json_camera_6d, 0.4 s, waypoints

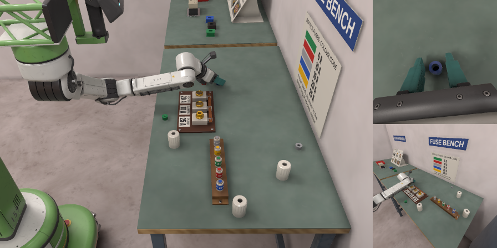R 148 -202 1525, 68 20 71, 52 54 -66, 40. Base. Camera 871, -4 -76 -65
{"arm": {"position": [0.148, -0.202, 1.525], "rotation": [0.515, -0.816, -0.262, 0.524, 0.541, -0.657], "gripper": 0.040}, "base": [0.000, 0.000, 0.000]}

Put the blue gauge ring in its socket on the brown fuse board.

{"arm": {"position": [0.148, -0.202, 1.525], "rotation": [0.509, -0.819, -0.264, 0.524, 0.539, -0.660], "gripper": 0.015}, "base": [0.000, 0.000, 0.000]}
